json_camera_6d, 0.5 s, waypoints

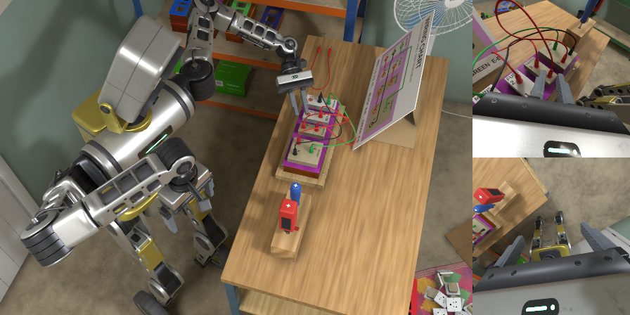R -102 116 1268, 8 56 82, -66 65 -38, 110. L 205 -146 1763, 21 98 -6, -98 21 -5, 22. Base. Camera 1505, -7 -56 -82
{"right": {"position": [-0.102, 0.116, 1.268], "rotation": [0.750, 0.511, -0.420, -0.657, 0.648, -0.385], "gripper": 0.110}, "left": {"position": [0.205, -0.146, 1.763], "rotation": [0.036, -0.068, -0.997, -0.977, 0.210, -0.049], "gripper": 0.022}, "base": [0.000, 0.000, 0.000]}

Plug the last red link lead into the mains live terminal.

{"right": {"position": [-0.102, 0.116, 1.268], "rotation": [0.750, 0.511, -0.420, -0.657, 0.648, -0.385], "gripper": 0.110}, "left": {"position": [0.218, -0.230, 1.751], "rotation": [-0.068, 0.194, -0.979, -0.998, -0.024, 0.064], "gripper": 0.022}, "base": [0.000, 0.000, 0.000]}
